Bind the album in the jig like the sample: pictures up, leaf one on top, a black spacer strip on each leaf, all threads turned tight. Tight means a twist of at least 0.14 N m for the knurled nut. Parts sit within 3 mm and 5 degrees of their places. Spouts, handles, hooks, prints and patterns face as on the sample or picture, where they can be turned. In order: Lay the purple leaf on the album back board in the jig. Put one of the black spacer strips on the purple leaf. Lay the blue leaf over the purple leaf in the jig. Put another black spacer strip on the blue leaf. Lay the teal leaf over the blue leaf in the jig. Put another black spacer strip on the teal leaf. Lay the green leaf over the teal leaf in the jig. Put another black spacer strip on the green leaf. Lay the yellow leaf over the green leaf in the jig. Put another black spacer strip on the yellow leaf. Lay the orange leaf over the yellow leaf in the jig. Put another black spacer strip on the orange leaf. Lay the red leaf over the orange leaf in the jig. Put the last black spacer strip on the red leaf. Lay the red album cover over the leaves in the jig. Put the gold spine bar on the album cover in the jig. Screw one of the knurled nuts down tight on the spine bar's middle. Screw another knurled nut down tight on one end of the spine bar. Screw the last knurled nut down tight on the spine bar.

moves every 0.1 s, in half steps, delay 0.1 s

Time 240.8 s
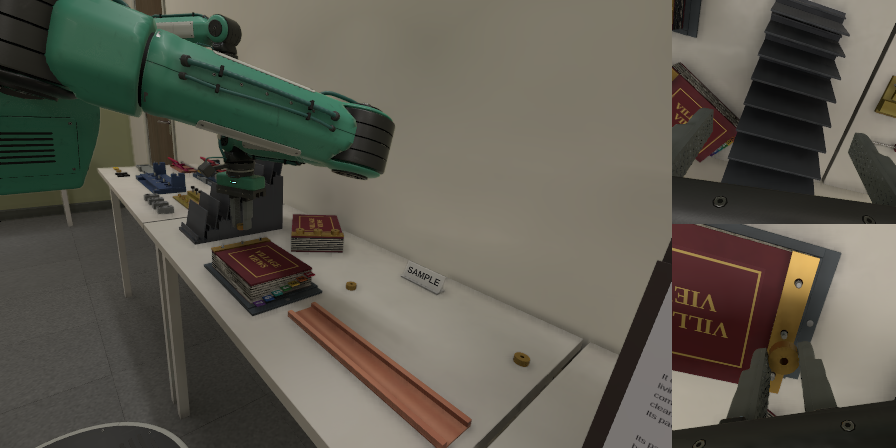C518 R446576457500600500410500543023e510514389 L421513516499600500429499570110e332461537

R501534497500498500500
R501526497
R499516498
R499510498
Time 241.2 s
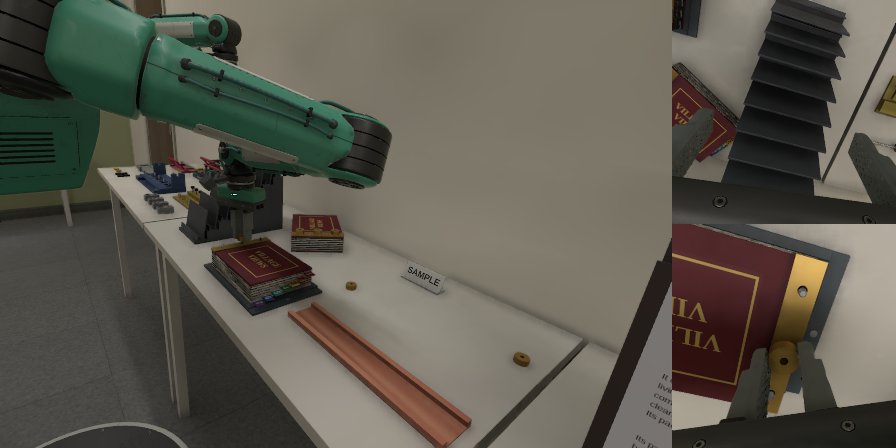C518 R446583457500600500409500542023e509517388 L421513516499600500429499570110e332461537

R499506498
hold
hold
R499500498500544500500
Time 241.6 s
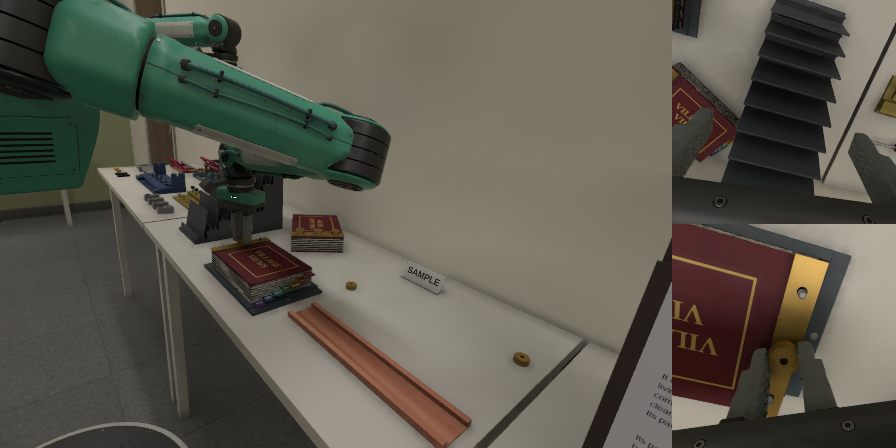C518 R446584457499600500409499542023e509518388 L421513516499600500429499570110e332461537

R499500498500588500500
R498500496500604500500
R498500496500606500500
R498500496500604500500
